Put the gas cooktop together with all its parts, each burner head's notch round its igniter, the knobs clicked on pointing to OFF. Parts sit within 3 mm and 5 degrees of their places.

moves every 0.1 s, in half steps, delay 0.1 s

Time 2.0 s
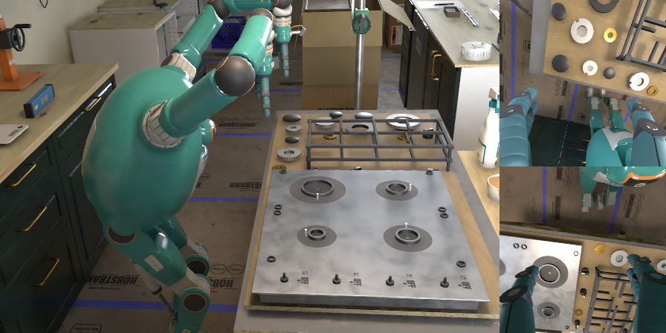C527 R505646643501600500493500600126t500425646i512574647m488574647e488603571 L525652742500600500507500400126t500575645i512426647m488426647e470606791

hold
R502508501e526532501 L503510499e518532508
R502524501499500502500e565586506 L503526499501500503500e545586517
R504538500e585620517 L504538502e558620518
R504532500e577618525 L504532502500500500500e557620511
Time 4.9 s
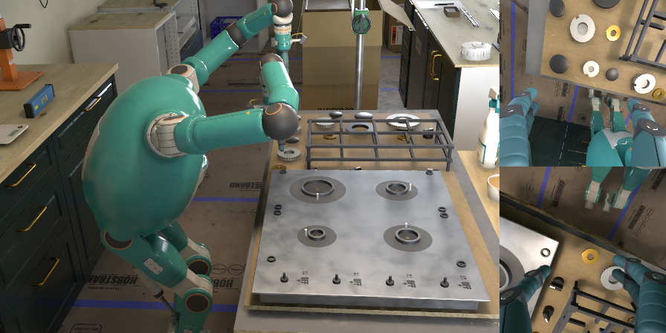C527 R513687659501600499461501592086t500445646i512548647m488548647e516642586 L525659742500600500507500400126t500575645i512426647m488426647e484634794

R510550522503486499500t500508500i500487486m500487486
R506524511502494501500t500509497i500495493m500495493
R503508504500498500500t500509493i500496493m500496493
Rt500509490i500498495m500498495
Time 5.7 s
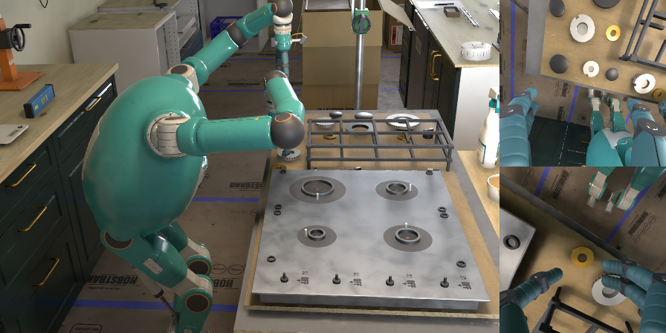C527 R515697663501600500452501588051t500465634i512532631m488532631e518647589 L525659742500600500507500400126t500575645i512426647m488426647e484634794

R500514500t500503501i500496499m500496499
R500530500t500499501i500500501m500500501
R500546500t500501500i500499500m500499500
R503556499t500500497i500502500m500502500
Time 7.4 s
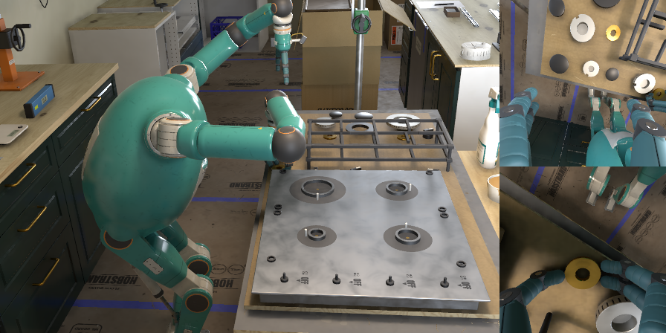C527 R516712663501600501452500588043t500469630i512529630m488529630e519656588 L525659742500600500507500400126t500575645i512426647m488426647e484634794

Rt500501500i500500501m500499500
Rt500504498i500497499m500497499
Rt500508497i500494498m500494498
Rt500510497i500492498m500492498
hold
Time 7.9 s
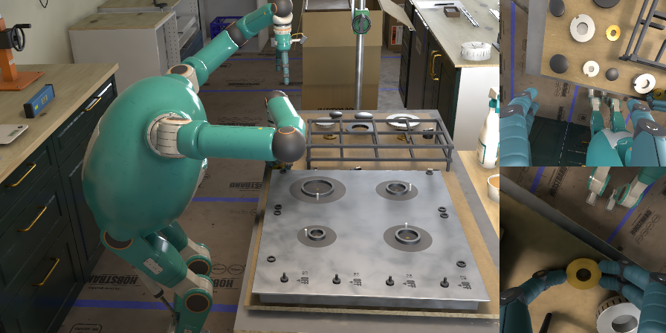C527 R516712663501600500452500588040t500471629i512528630m488528630e519656588 L525659742500600500507500400126t500575645i512426647m488426647e484634794

R501502498t500510497
R501500498m500492498
R500498500
R500494500
R500490500
R499484497
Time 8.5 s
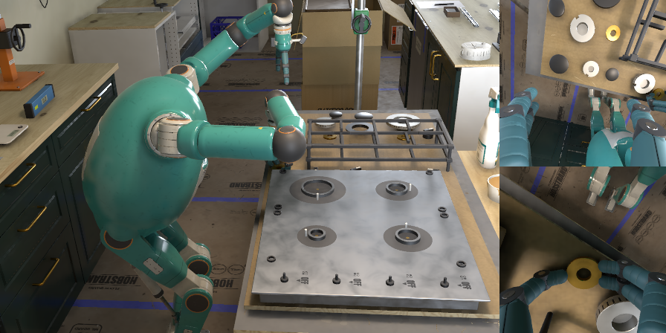C527 R516711663501600500452500588039t500472630i512527630m488528630e519656588 L525659742500600500507500400126t500575645i512426647m488426647e484634794

R501470489e494478489
R501456478500502500500e488464479
R501446454e475464453
R500442429500504500500
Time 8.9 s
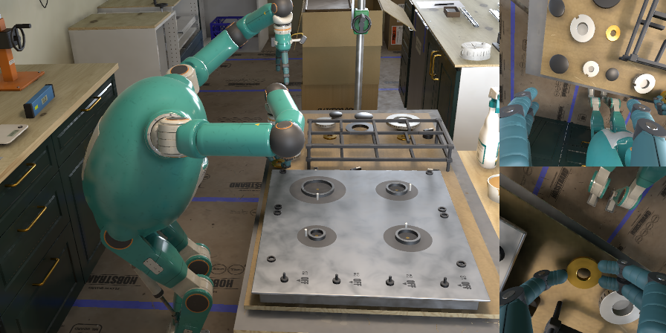C527 R516702658501600500453500588039t500472630i512527630m488528630e516649583 L525658742500600500507500400126t500575645i512426647m488426647e483634794

R501458408499504502500
R502474397499506502500
R501486394500506500500
R500488392500504500500
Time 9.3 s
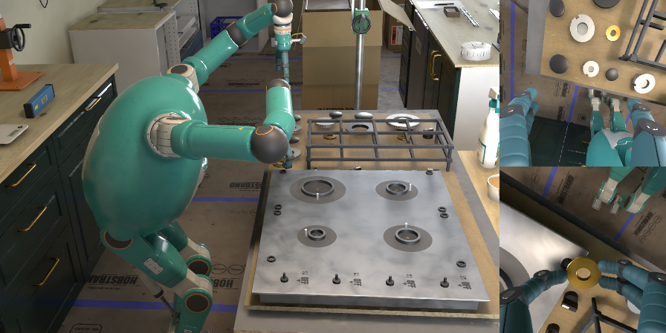C527 R516695636501600501457500590039t500472630i512527630m488528630e502645563 L525659742500600500507500400126t500575645i512426647m488426647e483634794

R500490392500504500500
R501490393500506500500
R501490393499506502500
R501492393497506501500
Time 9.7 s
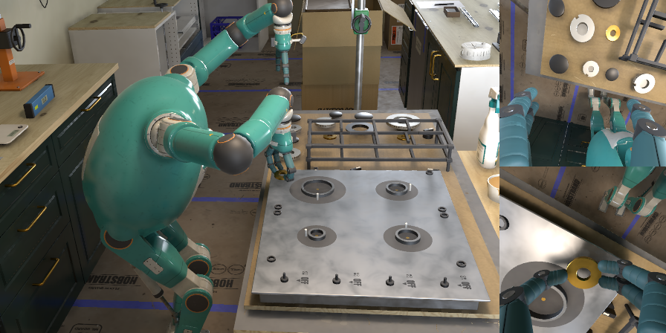C527 R516693612501600501460499592039t500472630i512527630m488528630e479641547 L525659742500600500507500400126t500575645i512426647m488426647e483634794

R501494393498506499500
R502498391500506500500
R502498391500506500500
R500498390e422480492
